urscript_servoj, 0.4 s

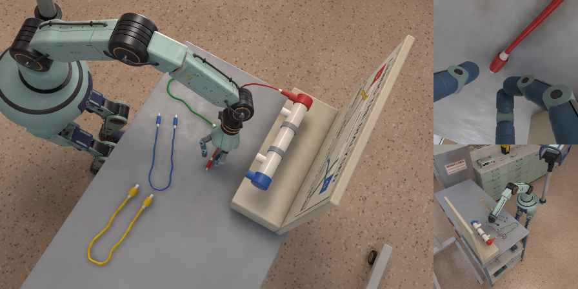R joints 8 44 74 -28 63 23, 546 -189 48, -16 -42 -89, 96 -28 -4, 19, tips 0 -38 147, 5 3 145, -9 4 147. Torso joints 256. Base. Camera 518 -580 1393, 2 31 -95, 98 16 7
servoj([0.1374, 0.7656, 1.2874, -0.4876, 1.0970, 0.3996])
rq_move(220)
set_thumb([0.000, -0.038, 0.147])
set_index([0.005, 0.003, 0.145])
set_middle([-0.009, 0.004, 0.147])
set_torso([0.256])
set_base([0.000, 0.000, 0.0000])

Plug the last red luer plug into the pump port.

servoj([0.1450, 0.7800, 1.3307, -0.5038, 1.0121, 0.3714])
rq_move(222)
set_thumb([0.000, -0.038, 0.146])
set_index([0.004, 0.003, 0.145])
set_middle([-0.007, 0.004, 0.147])
set_base([0.000, 0.000, -0.0002])
